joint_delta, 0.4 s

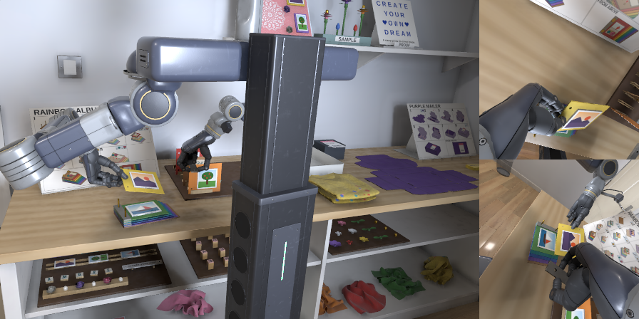R joints 44 56 -95 130 51 -72 15, 296 -4 128, -1 0 -100, 38 92 -1, 8, tips 18 30 106, 18 62 108, 7 44 66, -10 42 59, -21 40 53. L joints 74 64 -91 96 93 -84 78, 389 195 105, -37 -83 -41, -39 -27 88, 0, tips 14 -40 124, 23 -51 125, 6 -51 125, -10 -43 56, -22 -42 51. Torso joints 582. Base. Camera -763 532 556, 79 -53 -30, -54 -84 6

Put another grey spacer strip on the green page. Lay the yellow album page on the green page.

R277497594464403397695492t500502499i501495498m500500500r500500500l500500500 L529536451499548391613500t501483494i498508496m500509495r500501500l501501500 B500500500
